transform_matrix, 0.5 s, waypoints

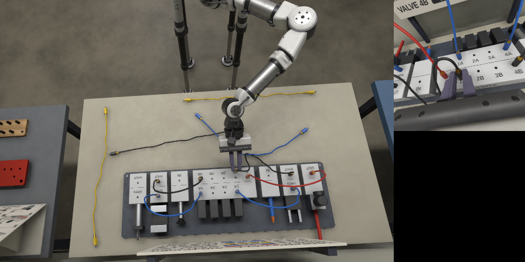R 886 44 105, 80 3 -60, 3 -100 -1, 13. Base. Camera 1088 -66 1110, -33 -3 -94, 5 100 -4
matrix: 0.603 0.029 0.797 0.886 0.008 -0.999 0.031 0.044 0.798 -0.013 -0.603 0.105; gripper: 0.013
base: 0.000 0.000 0.000

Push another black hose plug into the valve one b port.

matrix: 0.570 -0.006 0.821 0.900 -0.011 -1.000 0.000 0.044 0.821 -0.009 -0.570 0.095; gripper: 0.000
